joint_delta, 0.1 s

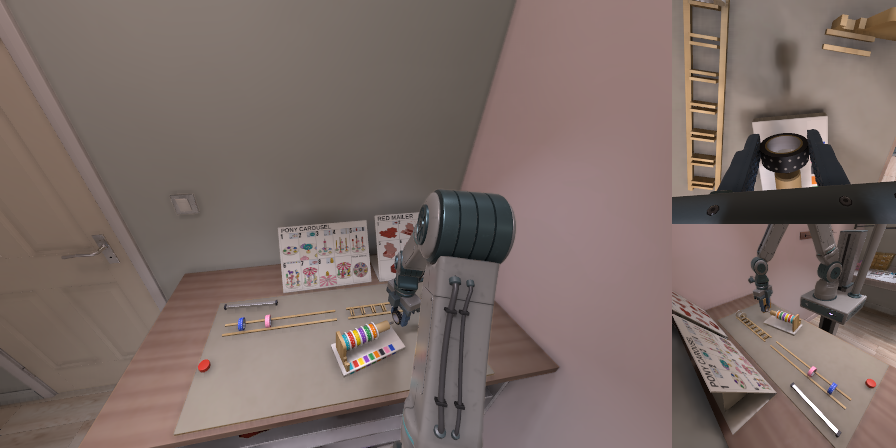R joints 24 24 2 119 -2 37 -122, 457 -161 104, 0 -1 -100, -98 -22 0, 43. Torso joints 543. Base. Camera 13 134 740, 85 -16 -50, -18 -98 0

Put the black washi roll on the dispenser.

R483509501522497470521497 B500500500
